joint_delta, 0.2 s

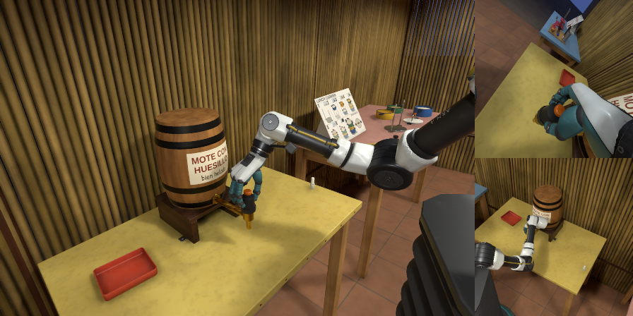R joints 22 28 87 56 -86 -49, 504 -327 183, 0 -1 -100, 62 78 -1, 32, tips 14 23 124, 23 71 125, 5 70 125, -10 42 56, -22 42 51. Torso joints 456. Base. Camera 288 333 621, 32 -86 -40, -94 -33 -5

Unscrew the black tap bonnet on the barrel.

R611474349536345216485t502522494i499487497m501490497r500501500l501499501 B500500500
